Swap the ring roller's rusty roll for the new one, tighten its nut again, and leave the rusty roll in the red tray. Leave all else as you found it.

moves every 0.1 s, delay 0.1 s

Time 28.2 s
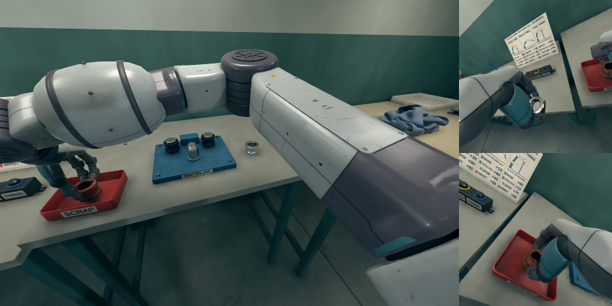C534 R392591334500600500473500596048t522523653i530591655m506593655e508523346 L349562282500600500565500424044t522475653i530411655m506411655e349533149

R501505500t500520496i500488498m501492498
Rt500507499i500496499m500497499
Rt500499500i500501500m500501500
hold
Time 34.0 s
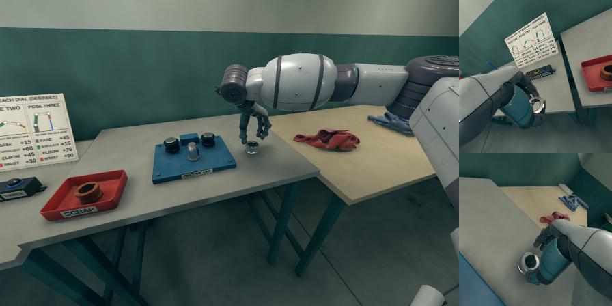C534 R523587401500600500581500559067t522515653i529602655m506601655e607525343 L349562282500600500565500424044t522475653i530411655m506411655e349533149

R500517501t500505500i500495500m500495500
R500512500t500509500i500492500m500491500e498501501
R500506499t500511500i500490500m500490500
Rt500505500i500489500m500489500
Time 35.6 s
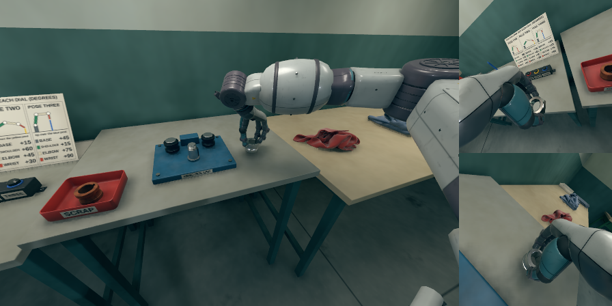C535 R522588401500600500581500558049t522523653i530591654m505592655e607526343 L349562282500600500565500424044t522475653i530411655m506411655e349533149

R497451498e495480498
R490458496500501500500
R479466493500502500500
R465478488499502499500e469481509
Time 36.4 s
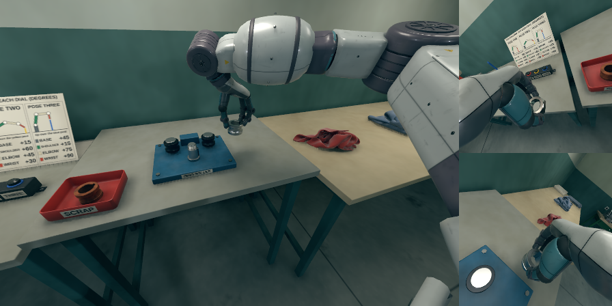C534 R501566393500600500584499554049t522523653i530591654m505592655e590511347 L349562282500600500565500424044t522475653i530411655m506411655e349533149

R441498479500503500500e441476504
R441498479500503500500e442475500
R441497479500503501500e439469494
R449501482e446476493
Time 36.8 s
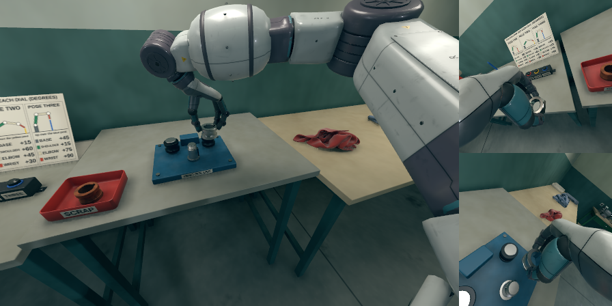C534 R477566385501600501586499551049t522523653i530591654m505592655e566502349 L349562282500600500565500424044t522475653i530411655m506411655e349533149

R464505487500501500500
R481509493
R494509498
R500506500
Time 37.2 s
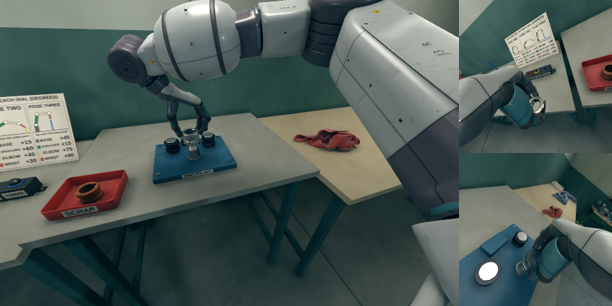C534 R463569380501600501587499549049t522523653i530591654m505592655e550496347 L349562282501600500565500424044t522475653i530411655m506411655e349533149

R501502499
hold
hold
hold
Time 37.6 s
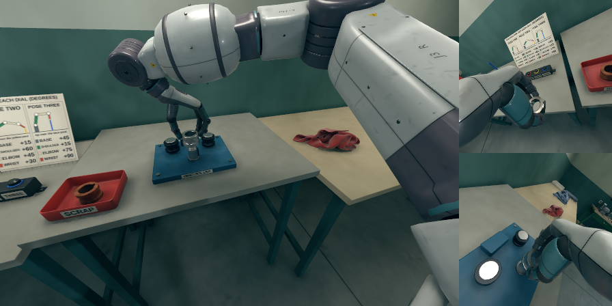C534 R463570380500600501587499549049t522523653i530591654m505592655e549498347 L349562282500600500565500424044t522475653i530411655m506411655e349533149

hold
hold
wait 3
R501500500
R501502501499500500500
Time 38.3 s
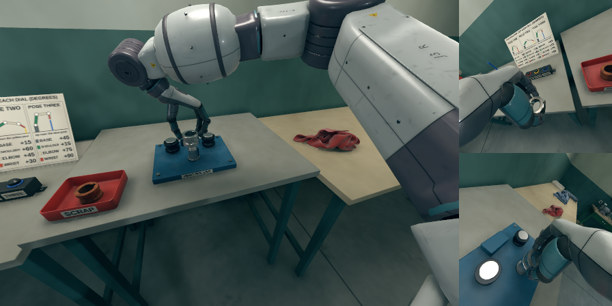C534 R463570380500600501587499549049t522523653i530591654m505592655e549498347 L349562282500600500565500424044t522475653i530411655m506411655e349533149

R501504501
R501505501499500499500
R500505500
R500505500
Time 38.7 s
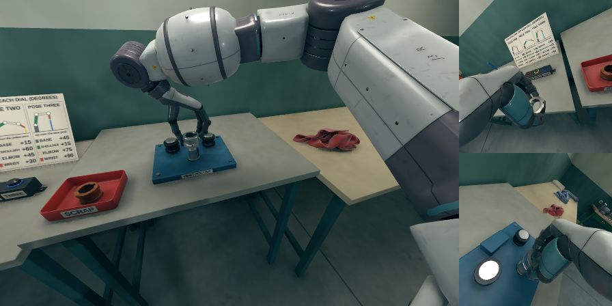C534 R463572380501600500587500549049t522523653i530591654m505592655e549499348 L349562282500600500565500424044t522475653i530411655m506411655e349533149

R500504499
R501504499
R500504500
R500505500
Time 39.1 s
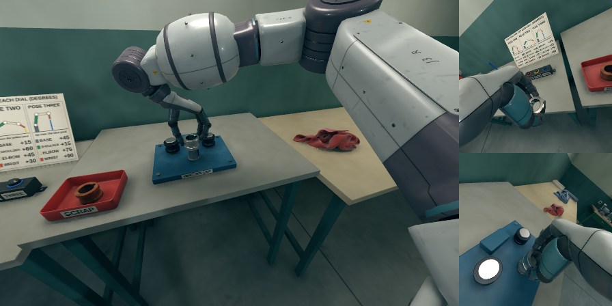C534 R464575380501600499587499549049t522523653i530591654m505592655e549500348 L349562282500600500565500424044t522475653i530411655m506411655e349533149

R500505500
R500504499
R500504500
R500505500
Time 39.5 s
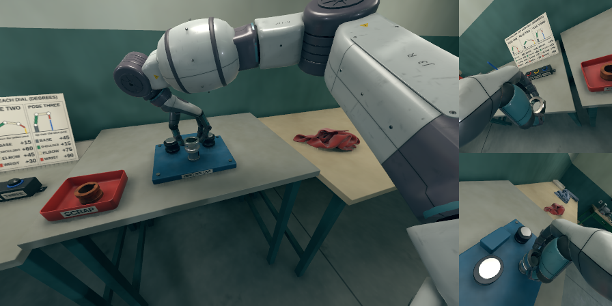C534 R463577380501600499587499550049t522523653i530591654m505592655e549501349 L349562282500600500565500424044t522475653i530411655m506411655e349533149

R501505500
R500505499
R500505499
R500505499
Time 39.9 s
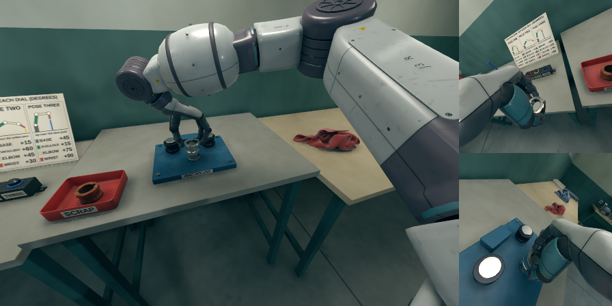C534 R463580380501600499587499550049t522523653i530591654m505592655e548502349 L349562282500600500565500424044t522475653i530411655m506411655e349533149

R500504500
R500504500
R500504500
R501505500e499500500
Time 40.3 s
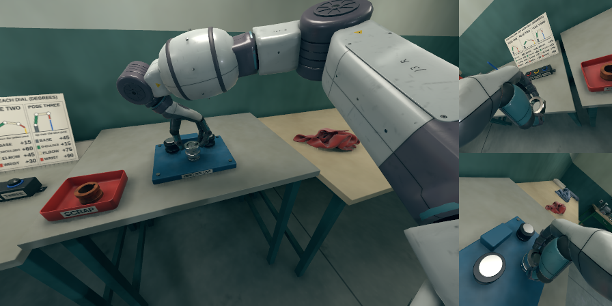C534 R463582380501600499587499550049t522523653i530591654m505592655e548504350 L349562282500600500565500424044t522475653i530411655m506411655e349533149

R501505500e499500500
R500504499e499500500
R500504499
R500504500
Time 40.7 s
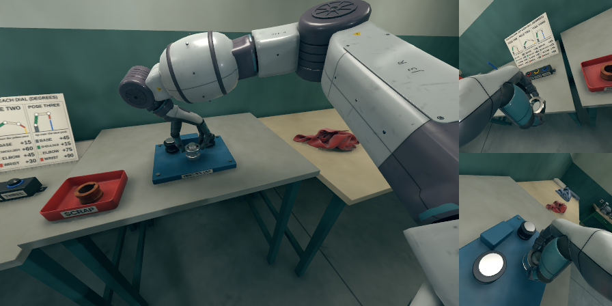C534 R463585380501600499587499550049t522523653i530591654m505592655e548504350 L349562282500600500565500424044t522475653i530411655m506411655e349533149

hold
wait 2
R500499500
hold
hold
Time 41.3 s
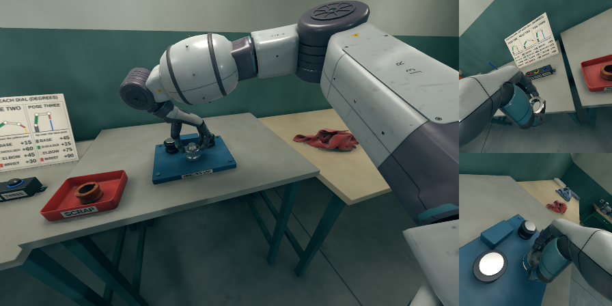C534 R463585380501600499587499550049t522523653i530591654m505592655e548504350 L349562282500600500565500424044t522475653i530411655m506411655e349533149

hold
L500499500
R500499500
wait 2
R500500500t500522496i499487498m501490497 L507500505500499500500
R500503499t500509499i500494499m501496499 L515500512500498500500
Rt500499500i500500499m500501500 L529501525500496500500
R501501500i500501500 L539502535500494500500
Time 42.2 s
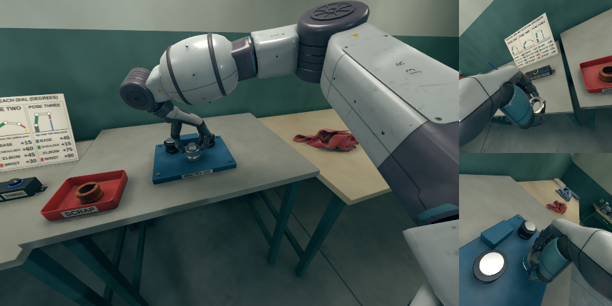C534 R463586381501600500587499549049t522522653i530591655m505592655e548505350 L352562284501600500566500425044t522475653i530411655m506411655e348532152

R501494500t500499500 L548503543500493501500e493477559
R501483500i499500500m500501500 L552503545500493501500e496475566
R501466500t500499500i500502500m500502500 L554502545500493500500e500476571
R504455500500498500500t500495500i500506500m500506500 L554502545500493500500e504477573
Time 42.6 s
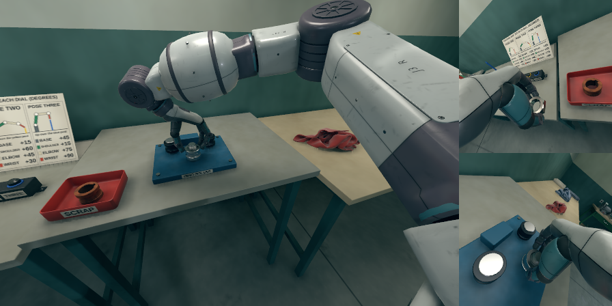C535 R464583380501600499587499550053t522520653i530593654m505594655e548503349 L369563299500600500573500431044t522475653i530411655m506411655e346524173

R519459502500491500500t500493500i500508500m500508500 L553503545500493500500e509478574
R537470506500482500500t499495500m500506500 L554502546500493500500e515480577
R557483510500474501500 L555503546500493500500e519485576
R567488511500469501500 L555502546500493501500e524486575
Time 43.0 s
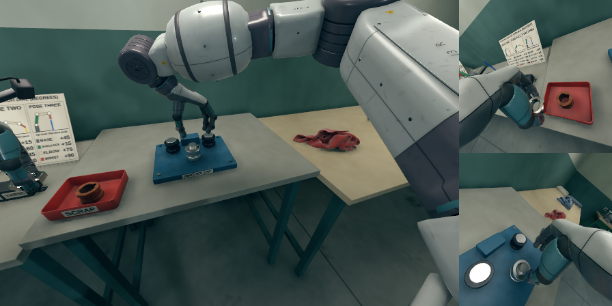C534 R471568382502600500580499560066t522514653i530600654m505602655e559496347 L391565318500600500579500439044t522475653i530411655m506411655e349516204

R569491510500468501500 L552502544500493501500e529487572
R566492510500469501500m500500499 L550502542500493500500e532488567
R564492510500469501500 L548503541500493500500e535490563
R563492510500469501500 L547503541501494500500e538493560
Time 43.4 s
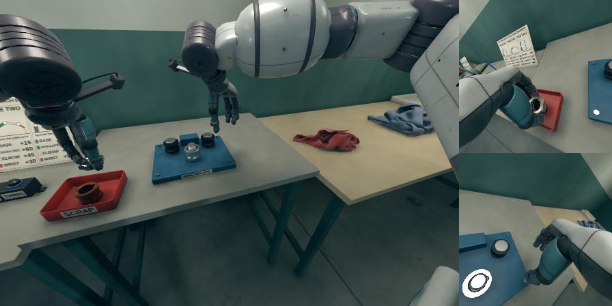C534 R497563386501600500547500588067t521514653i530601654m505602655e596500340 L412566336500600500585500448044t522475653i530411655m506411655e359510233

R564492510501469501500 L548502542501494500500e541496558
R564492510501470501500 L549502541500494500500e543498555
R564493510500470501500e566557459 L549503542500493500500e548500554
R563493510500470501500e555561460 L551503544501493500500e552501552
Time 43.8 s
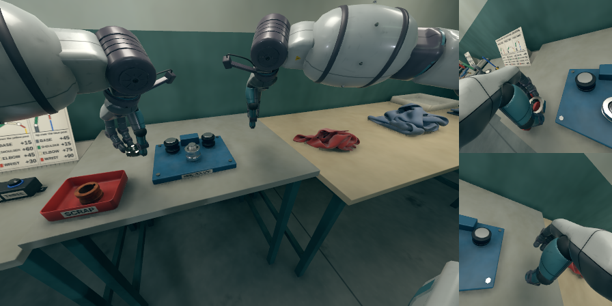C534 R522560390501600500505500600068t521514653i530601654m505602654e630517326 L431568353500600500590500456044t522475653i530411655m506411655e376509257

R556495510500474501500e541551465 L552504545501493500500e556502550
R541495507500481501500e526531474 L553504545500493500500e561504548
R524496504500489501500e513515485 L547505540500493501500e558506541
R509498501500495500500 L536510532501495501500e547509531
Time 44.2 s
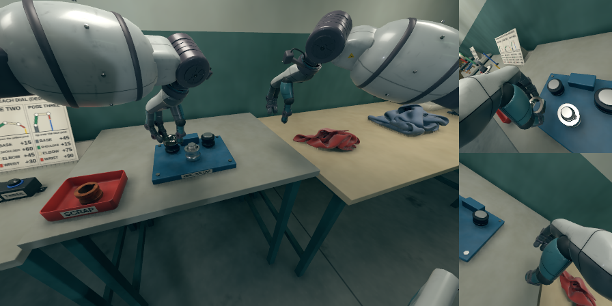C534 R544558393500600500469500595068t521514653i530601654m505602654e647536312 L452569371500600499594500465044t522475653i530411655m506411655e398509278

L522513521502497500500e529509519
R498499500 L509513509
L501510501501500500500
L499505499
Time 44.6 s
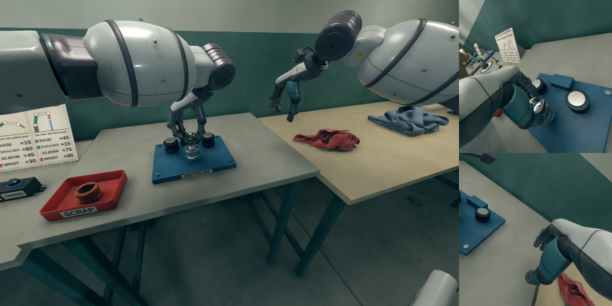C535 R547557394500600500465500594068t521514653i530601654m505602654e649537310 L463574381500600500596500470044t522475653i530411655m506411655e412513287

hold
hold
hold
hold
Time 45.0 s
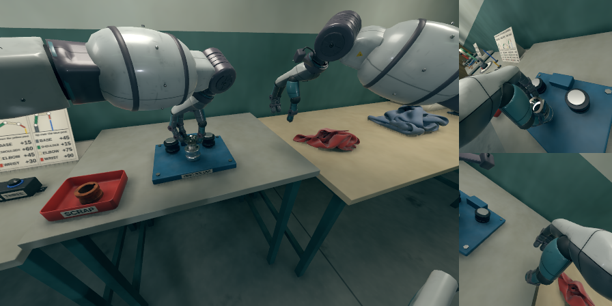C534 R547557394500600500465500594068t521514653i530601654m505602654e649537310 L463575381499600500595501470044t522475653i530411655m506411655e412514287

hold
hold
hold
L499501498
L498503496500499499500
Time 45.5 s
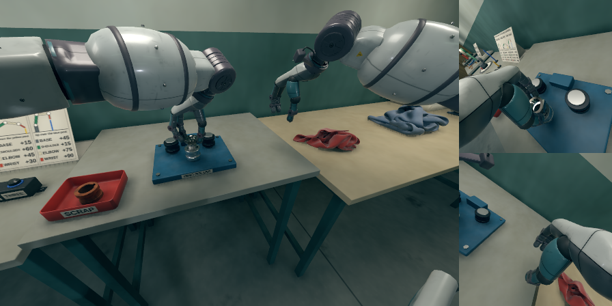C534 R547557394500600500465500594068t521514653i530601654m505602654e649537310 L463575381499600500595501470044t522475653i530411655m506411655e412514287

L498506497
L500507499500502500500
L501505500500511500500
L500502500500522500500e482497490
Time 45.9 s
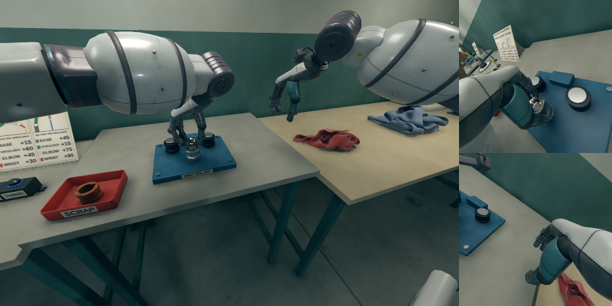C534 R547557394500600500465500594068t521514653i530601654m505602654e649537310 L463577380500600500595500468044t521476653i530412655m506411654e411515287

L500502500500534500500
L500502500500543500500e462500477
L500502500500547499500t503473494i500516496
R500500500 L500502500499547499500e459510474
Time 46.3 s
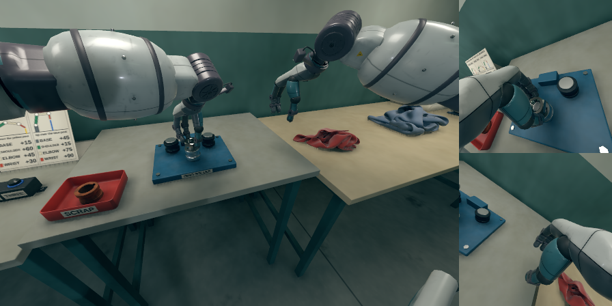C534 R547557394500600500465500594068t521514653i530601654m505602654e649537310 L463577380499600500568501427044t522476653i530411655m506411654e401514281

L500502500500547499500
L500502500500547499500e464520477
L500502499500546498500e470522480
L500502500500544498500e478515484
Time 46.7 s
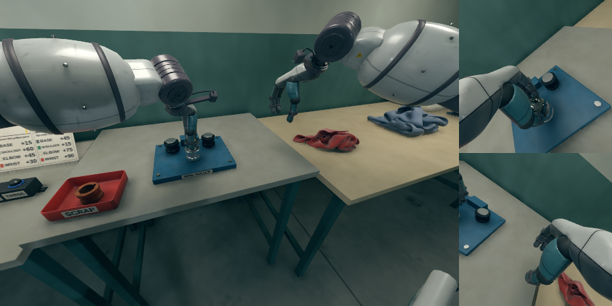C534 R547557394500600500465500594068t521514653i530601654m505602654e649537310 L464578380498600500510500400044t522476654i530411655m506411654e386519272

L500502500500540499500
L500502499500535499500e491519496
L500499500499523499500
L500496500499510499500
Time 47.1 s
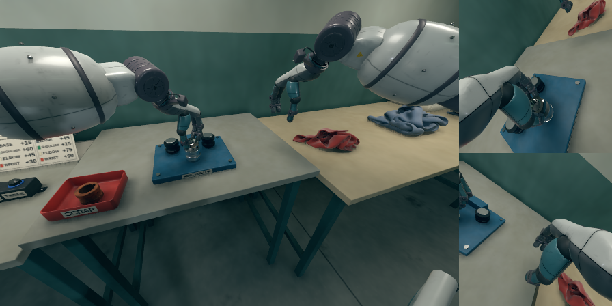C534 R547557394500600500465500594068t521514653i530601654m505602654e649538310 L464578380499600501458500409044t522476654i530411655m506411654e380525267

L500495500
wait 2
L500498500t500484497i500510498m500505499
L500499500t500497500i500502500m500501500
L500499500t500501500i500499500m500499500
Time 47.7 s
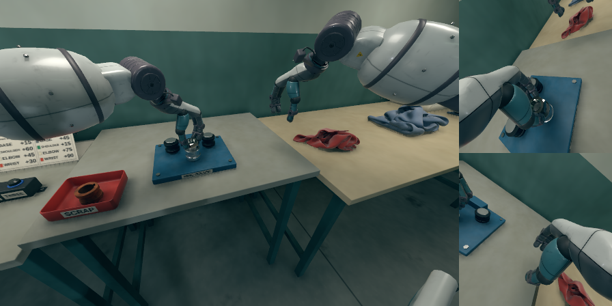C534 R547557394500600500465500594068t521514653i530601654m505602654e649537310 L464578379500600500455500411045t523476654i530411655m506411655e379527267

L501500501
L502500504502500499500i500499500m500499500
L503501507504500498500t500500499i500499500m500499500
L503501509504500498500t500501500i500496500m500496500
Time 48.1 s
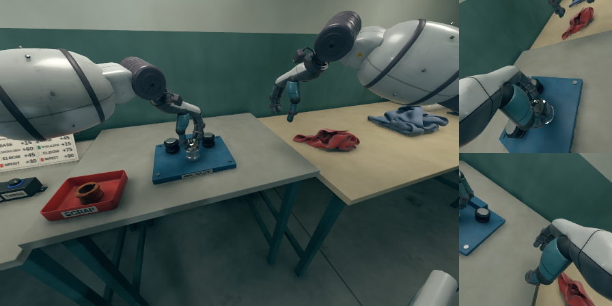C534 R547557394500600500465500594068t521514653i530601654m505602654e649537310 L464578381501600502455502411051t523481654i530410655m506410655e379528268

L503501510504500498500t499501500i500493500m500492500
L499502510t498499500i500493500m500492500
L494503511501498499500t497494499e501500501
L490503517500496499500t497490499
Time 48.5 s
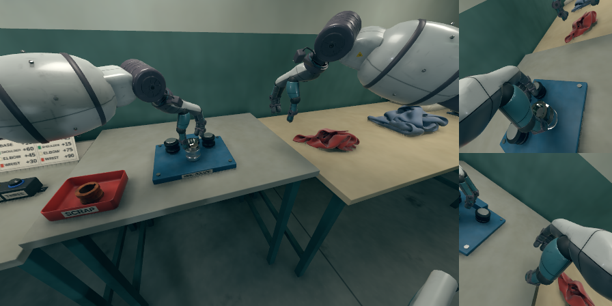C534 R547557394500600500465500594068t521514653i530601654m505602654e649538311 L465577384503600506455507411071t523493654i530402655m506402655e379530268

L490502523500494500500t497487499
L498503526500493500500t499484500
L507502525501493500500t503485500
L517502518501493500500t505488500
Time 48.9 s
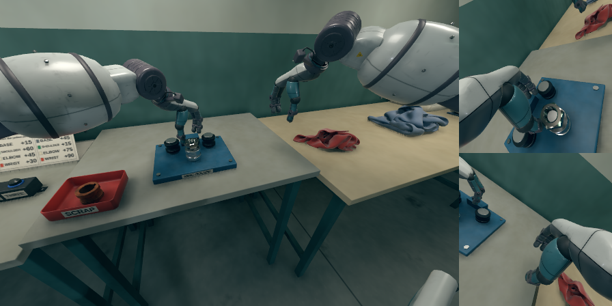C534 R547557394500600500465500594068t521514653i530601654m505602654e649537310 L462578392503600506463506407063t516485653i530401655m506401655e383529271

L522501510501493500500t506493500e517491513
L524501499500493500500t506497500
L521501491500492501500t506502501
L515502482500492501500t505506501
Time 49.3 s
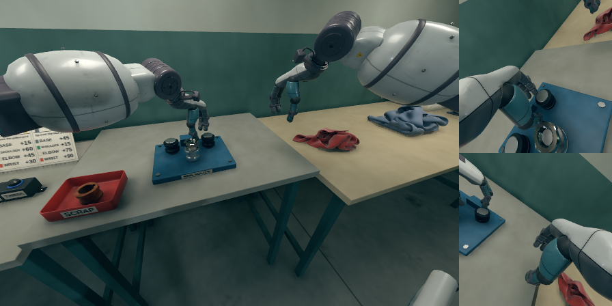C534 R547557394500600500465500594068t521514653i530601654m505602654e649537310 L469578396503600506471507404051t520473652i530401655m506401655e389527276

L507502477500493500500t504509501
L495502476500493500500t502511501e486493487
L486502478500493500500t498512501e484494485
L476503485500493500500t494513501e483496484
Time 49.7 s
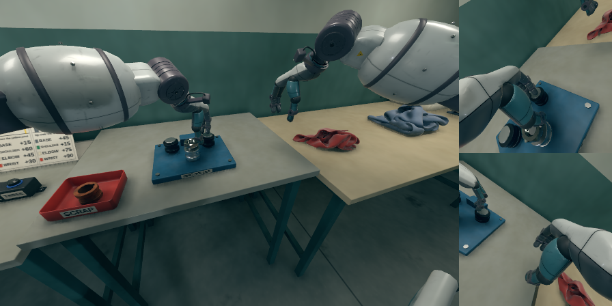C534 R547557394500600500465500594068t521514653i530601654m505602654e649537310 L471577387501600507481507402055t530476653i530401655m506401655e387522274

L470502493500493500500t491511500e485496485
L467503504500493500500t490506500
L471502513500494500500t489497500
L480503522499494500500t489490500
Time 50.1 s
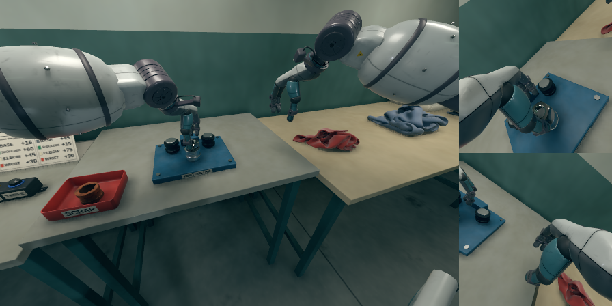C534 R547557394500600500465500594068t521514653i530601654m505602654e649538311 L461578386501600508491508401076t525497653i530401655m506401655e382522269

L491502526499494501500t493486500
L504502525500493501500t498486499
L513501520501493501500t502488499e521496517
L519501512501493500500t506491500e520493515
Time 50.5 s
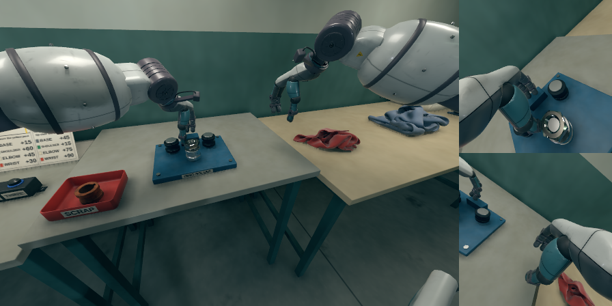C534 R547557394500600500465500594068t521514653i530601654m505602654e649537310 L458578394500600507500507400063t513485652i530401655m506401655e385523272

L523501503500493500500t507496501
L523503493500493500500t508500501
L519502485500493500500t508506501
L510503478500493500500t507509501
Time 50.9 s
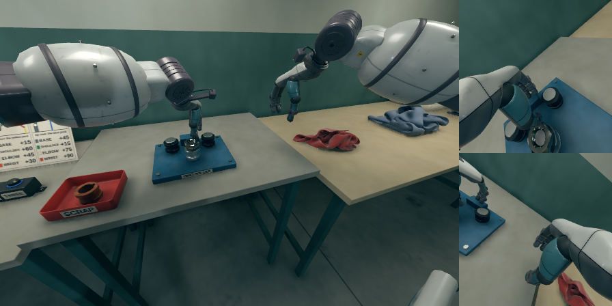C535 R547557394500600500465500594068t521514653i530601654m505602654e649537310 L466578395500600507509507401051t520472652i530401655m506401655e392520277

L500503474500492501500t503512502
L488503475500492501500t499514501e487494488
L479503480500493500500t493514501e484493485
L471502489499494500500t491511500
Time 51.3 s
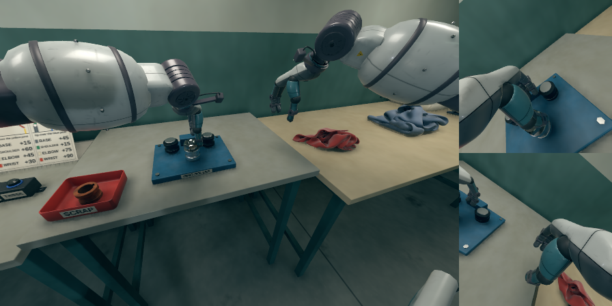C534 R547557394500600500465500594068t521514653i530601654m505602654e649537310 L466578386499600507520507402062t532483653i530401655m506401655e390518275

L468502498499494500500
L470503509499493500500t489495500
L477503517500493501500t491488500
L488502523500493501500t495485500
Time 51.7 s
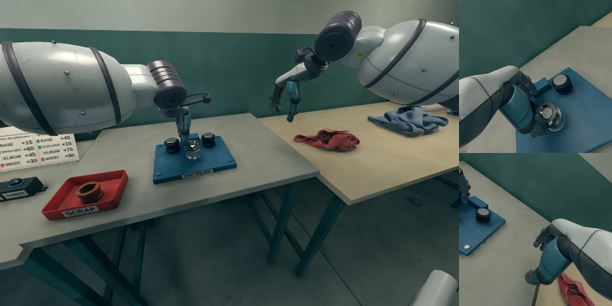C534 R547557394500600500465500594068t521514653i530601654m505602654e649538311 L456579386499600506529507405076t519497653i530401655m506401655e386518271

L499501525500493501500t500485500
L510501521500493500500t504488500e523498518
L518501515500493500500t507492500e524496517
L523502506501493500500t508497501
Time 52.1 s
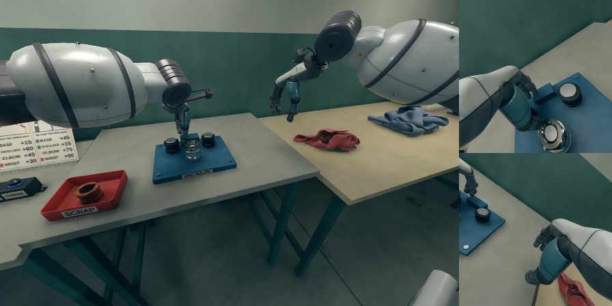C534 R547557394500600500465500594068t521514653i530601654m505602654e649538310 L455579395498600506538506408057t514479652i530401655m506401655e391519276

L524502497500493501500t508502501
L521502487500493501500t507507501
L514502479500493501500t505511501
L503502473500493500500t501513501e494493494
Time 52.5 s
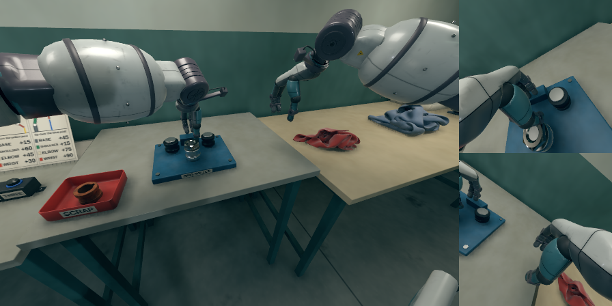C535 R547557394500600500465500594068t521514653i530601654m505602654e649537310 L463579393497600506546507412051t526472652i530401655m506401655e398517280

L493502472500493500500t496514501e488494490
L482502477500493500500t492512500e484495487
L473503483499493500500t491507500e484499488
L469503494499493501500t490500500e486499489
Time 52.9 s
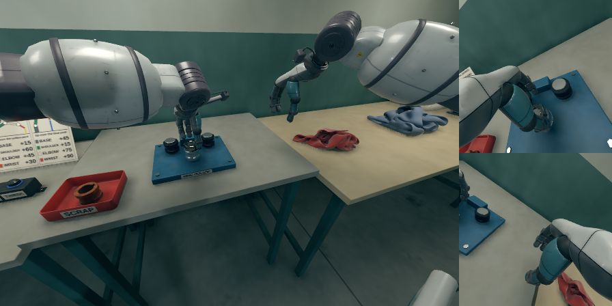C534 R547557394500600500465500594068t521514653i530601654m505602654e649537310 L461579384497600507555507417071t530493653i530401655m506401655e394515278

L470503504499493501500t489492500e492501494
L477502514499493500500t492486500e501501501
L484502521499493500500t498484500
L496501524500493500500t503485500
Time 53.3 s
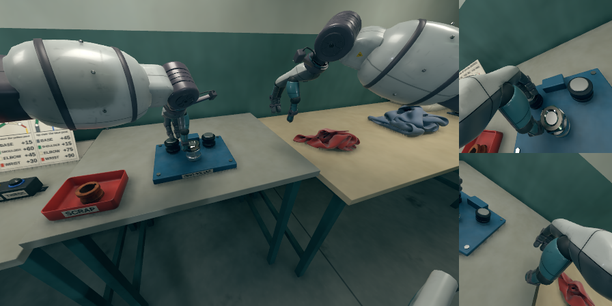C534 R547557394500600500465500594068t521514653i530601654m505602654e649538311 L451580385497600505562506422070t513491652i530401655m506401655e392515275

L507501522500493501500t506489500
L516501516500493501500t508494501
L522501510500493501500t508500501
L524502499501493500500t507504501e521496512
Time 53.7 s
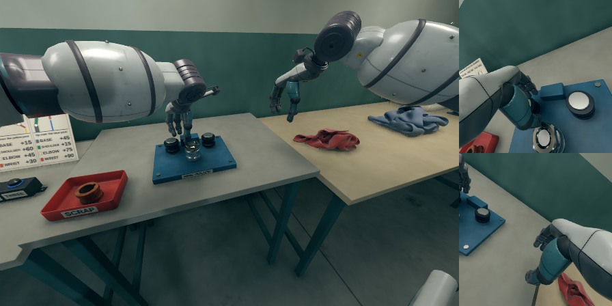C534 R547557394500600500465500594068t521514653i530601654m505602654e649537310 L453580393496600504569506428053t517474652i530401655m506401655e399516281

L523502490501493500500t505508501
L515502480500493501500t502511501
L509501474499493501500t498513501
L500501474499494500500t493514501
